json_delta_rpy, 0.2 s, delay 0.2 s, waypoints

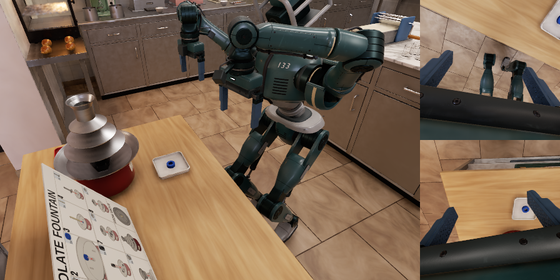R 382 -168 285, 0 0 -100, 0 100 0, 110. L 490 213 310, 0 0 -100, 0 -100 0, 110. Base. Camera 919 662 668, -48 -65 -58, -79 61 -2

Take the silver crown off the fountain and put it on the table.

{"right": {"position": {"x": -0.1, "y": 0.8, "z": 0.3}, "rotation": {"roll": -0.1, "pitch": 0.0, "yaw": 0.0}}, "left": {"position": {"x": -0.1, "y": 0.8, "z": 0.0}, "rotation": {"roll": -0.1, "pitch": 0.1, "yaw": 0.0}}, "base": {"forward": 51.5, "left": 7.6, "turn_left": 12.1}}
